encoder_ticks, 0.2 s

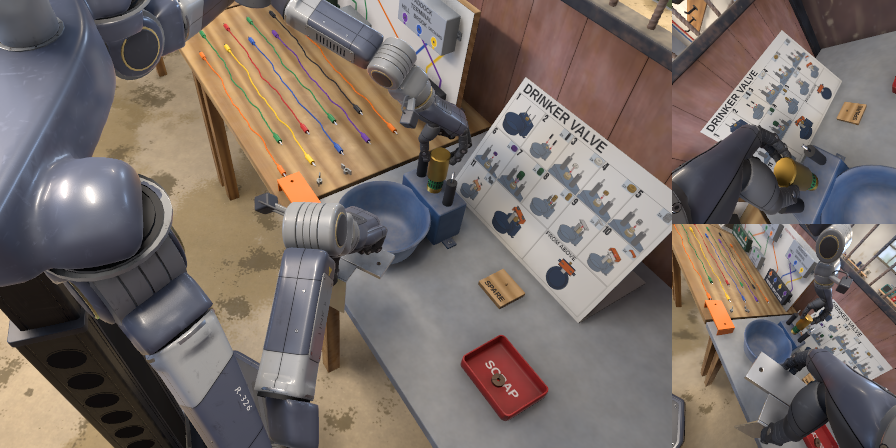R joints 57 51 -95 127 42 -74 20, 365 -65 233, 0 0 -100, 71 71 0, 83, tips 15 -2 125, 24 96 126, 6 96 126, -10 43 56, -22 42 51. L joints 36 84 -105 78 63 -43 41, 616 148 200, 0 1 -100, -96 27 0, 34, tips 15 -20 124, 23 -69 125, 6 -69 125, -10 -43 56, -22 -42 50. Torso joints 719. Base. Camera 215 -581 978, 15 61 -78, 97 -25 -1
2700,2631,968,3493,2531,1207,2279,83,15,-2,125,24,96,126,6,96,126,-10,43,56,-22,42,51,2460,3001,849,2933,2759,1564,2510,34,15,-20,124,23,-69,125,6,-69,125,-10,-43,56,-22,-42,50,719,0,0,2048

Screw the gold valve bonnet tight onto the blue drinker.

2700,2631,968,3494,2531,1207,2279,68,17,37,123,23,76,127,6,77,124,-10,44,55,-21,41,51,2460,3001,851,2927,2764,1566,2503,19,16,-40,119,22,-61,123,6,-58,120,-11,-43,56,-22,-42,50,719,0,0,2048
